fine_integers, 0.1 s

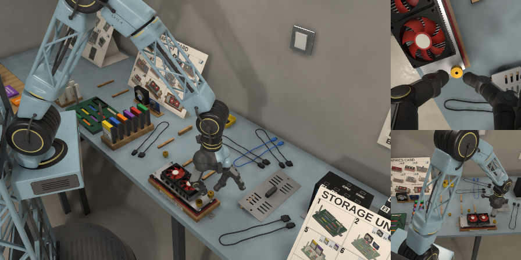R 568 -234 92, 0 -1 -100, 100 8 0, 22, tips 0 -24 176, 30 108 170, 0 22 178, -30 99 175. Base. Camera 275 -1038 983, 23 76 -61, 96 -28 0
56838,-23427,9223,21250,23027,-28,2186,0,-2352,17607,3034,10767,17031,0,2164,17807,-3034,9944,17470,0,0,0

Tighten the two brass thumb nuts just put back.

56608,-23881,9609,20434,23755,-24,4144,0,-3452,17607,3034,11767,16331,0,3264,17807,-3034,11844,16170,-4,-2,-2
